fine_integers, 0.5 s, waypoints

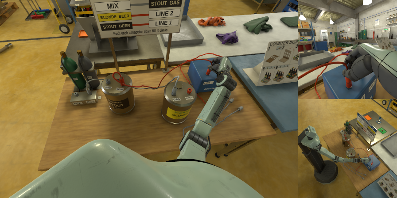R 836 312 223, 32 70 -64, 92 -5 39, 10, tips 20 42 148, 30 71 149, 8 71 149, -13 48 79. Base. Head 49 54. Camera 78 55 798, 38 44 -81, 76 -65 0
83593,31206,22263,-17558,-19677,-11755,974,1955,4249,14769,3045,7143,14929,788,7123,14895,-1340,4835,7915,0,0,0,8568,9435

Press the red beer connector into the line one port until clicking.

83592,31201,22228,-17554,-19662,-11764,0,1951,4790,14890,3062,6263,15019,787,6361,14961,-1344,4844,7974,79,0,2,8566,9435
